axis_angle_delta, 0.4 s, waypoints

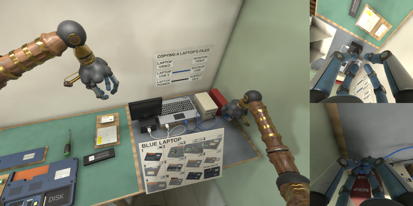R 739 -509 57, 31 2 -95, 47 86 18, 5, tips 0 -14 180, 15 -2 180, 5 11 177, -11 -3 178. L 617 229 398, 12 -12 -99, 1 99 -12, 30, tips 0 25 179, 24 0 179, 0 -25 179, -24 0 179. Base. Camera 111 -1 863, 68 0 -73, 0 -100 0

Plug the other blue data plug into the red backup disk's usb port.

right rotation: -0.12 -0.95 0.29 0.6; gripper: 1.1; thumb: 0.0 0.2 -0.1; index: -0.1 0.2 -0.1; middle: -2.9 0.7 0.1; ring: -0.2 2.0 0.0
left position: 0.1 0.1 0.0; rotation: -0.10 0.03 0.99 0.5; gripper: 2.9; thumb: 0.0 -0.1 0.0; index: 0.0 0.0 0.0; middle: 0.0 0.0 0.0; ring: 0.1 0.0 0.0
base: 0.0 0.0 0.1
